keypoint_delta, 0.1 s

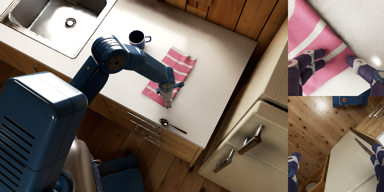R 193 985 -32, 0 100 0, -26 0 96, 126, tips 0 -75 146, 12 74 147, -12 74 147. L 23 1298 492, 0 100 0, 23 0 -97, 39, tips 0 28 145, 12 -28 146, -12 -28 147. Camera 1316, -6 93 36, 100 6 0

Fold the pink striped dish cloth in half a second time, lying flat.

R500500500500500501500500501 L500502500496501522505501479t500486496i500510498m500511497
